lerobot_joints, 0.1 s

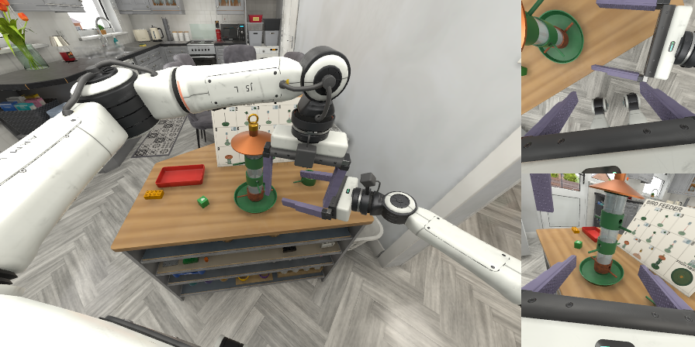R joints 54 39 -71 88 130 -29 -75, 550 18 861, 28 92 -27, 96 -28 4, 128. L joints 100 14 -86 90 -81 97 -104, 440 14 946, 0 0 -100, 0 -100 0, 128. Torso joints 288. Head 16 42. Camera 151 23 1264, 72 20 -67, 27 -96 0
{"right_j1.pos": 53.8, "right_j2.pos": 38.9, "right_j3.pos": -70.6, "right_j4.pos": 88.1, "right_j5.pos": 130.4, "right_j6.pos": -28.8, "right_j7.pos": -75.2, "right_grip.pos": 100, "left_j1.pos": 99.7, "left_j2.pos": 14.3, "left_j3.pos": -85.6, "left_j4.pos": 89.7, "left_j5.pos": -80.6, "left_j6.pos": 96.8, "left_j7.pos": -103.7, "left_grip.pos": 100, "t1.pos": 288.2, "pan.pos": 15.6, "tilt.pos": 42.0}

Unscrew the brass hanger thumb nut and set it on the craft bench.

{"right_j1.pos": 54.2, "right_j2.pos": 38.1, "right_j3.pos": -70.5, "right_j4.pos": 87.4, "right_j5.pos": 131.2, "right_j6.pos": -30.1, "right_j7.pos": -74.0, "right_grip.pos": 100, "left_j1.pos": 99.7, "left_j2.pos": 14.3, "left_j3.pos": -85.6, "left_j4.pos": 89.6, "left_j5.pos": -80.6, "left_j6.pos": 96.8, "left_j7.pos": -103.7, "left_grip.pos": 100, "t1.pos": 288.2, "pan.pos": 15.6, "tilt.pos": 42.0}
